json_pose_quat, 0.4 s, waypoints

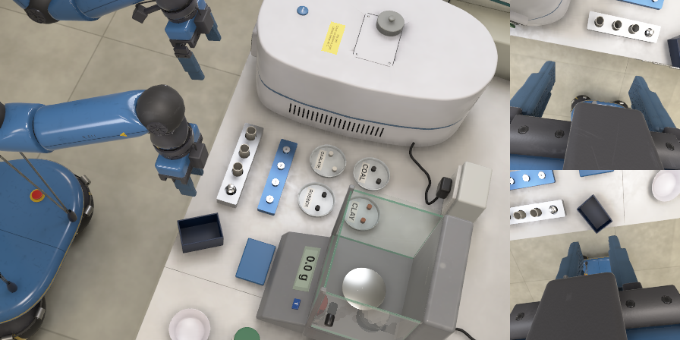R 722 -67 284, 19 1 -98, 4 -100 0, 34. L 648 216 274, 34 0 -94, 0 -100 0, 94. Camera 951 -592 1406, -10 46 -88, 95 30 5
{"right": {"position": [0.722, -0.067, 0.284], "rotation": [0.003, -0.995, -0.021, -0.094], "gripper": 0.034}, "left": {"position": [0.648, 0.216, 0.274], "rotation": [0.001, -0.985, -0.001, -0.174], "gripper": 0.094}}

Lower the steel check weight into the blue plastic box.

{"right": {"position": [0.756, 0.059, 0.317], "rotation": [0.008, -0.984, -0.044, -0.172]}, "left": {"position": [0.649, 0.216, 0.274], "rotation": [0.002, -0.985, -0.001, -0.173]}}
